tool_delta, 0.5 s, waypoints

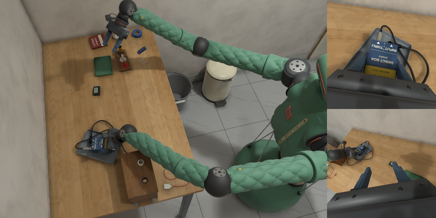R -263 1113 1044, -48 70 -53, -74 1 67, 60. L -314 1422 636, -75 66 -1, -1 1 100, 70. Camera 1457, 1 86 52, 100 -1 0

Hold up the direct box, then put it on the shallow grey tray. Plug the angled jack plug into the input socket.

R500499499500500500500 L494499504501500499490
